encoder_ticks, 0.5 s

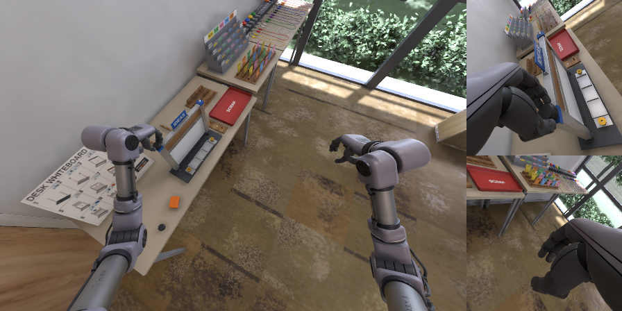R joints 14 39 121 36 -92 19, 500 -400 347, 0 0 -100, 100 0 0, 33, tips 15 23 124, 23 70 125, 5 71 125, -11 40 66, -27 37 59. L joints 25 18 108 28 -95 -7, 563 326 318, 0 0 -100, -96 28 0, 25, tips 14 -26 124, 22 -66 125, 5 -66 125, -11 -40 63, -27 -37 57. Torso joints 532. Base. Head 0 63. Camera 223 0 885, 45 0 -89, 0 -100 0
2204,2495,3428,2453,1005,2266,33,15,23,124,23,70,125,5,71,125,-11,40,66,-27,37,59,2336,2252,3274,2362,966,1971,25,14,-26,124,22,-66,125,5,-66,125,-11,-40,63,-27,-37,57,532,0,0,2048,2048,2765

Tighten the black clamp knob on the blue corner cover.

2201,2500,3428,2457,1008,2268,33,15,22,124,23,71,125,5,71,125,-11,40,66,-27,38,59,2386,2325,3191,2622,931,1707,8,19,-67,106,20,-45,117,5,-46,116,-11,-41,57,-27,-38,54,532,0,0,2048,2047,2765
